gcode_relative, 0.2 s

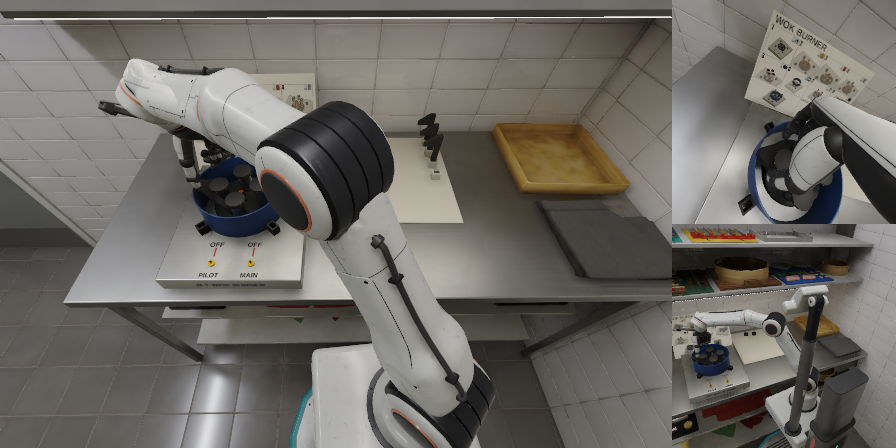R 618 436 182, -12 14 -98, 95 -26 -15, 44, tips 21 21 177, 22 112 178, 9 62 106, -14 57 93, -30 55 85. Base. Camera 16 151 711, 60 -6 -80, -10 -100 0

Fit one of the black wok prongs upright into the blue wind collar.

G91 G1 X0.8 Y2.6 Z-9.2 A0.0 B-0.5 C-2.2 S44.4
